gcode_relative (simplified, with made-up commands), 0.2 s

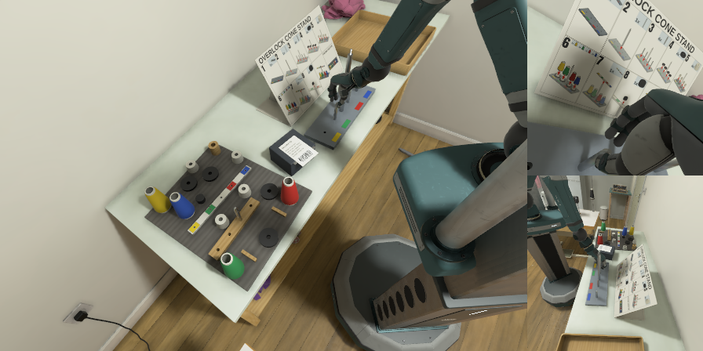R 530 245 911, 0 7 -100, 93 36 2, 22, tips 15 29 125, 21 65 125, 4 65 125. Base. Camera -231 465 1636, 55 7 -83, -5 -99 -11

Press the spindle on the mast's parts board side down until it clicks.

G91 G1 X5.1 Y1.0 Z10.3 A-1.6 B-0.1 C1.4 S21.5
